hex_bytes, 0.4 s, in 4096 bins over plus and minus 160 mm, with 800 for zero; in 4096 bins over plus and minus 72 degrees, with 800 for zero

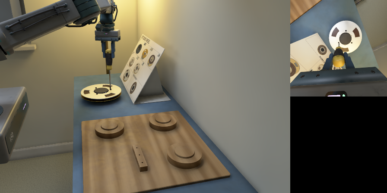R -175 299 1197, 0 100 0, -98 0 18, 31. Base. Camera 1320, 0 40 92, 100 0 0

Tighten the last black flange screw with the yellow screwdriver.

80680183C80B7FDA43CDB800800800
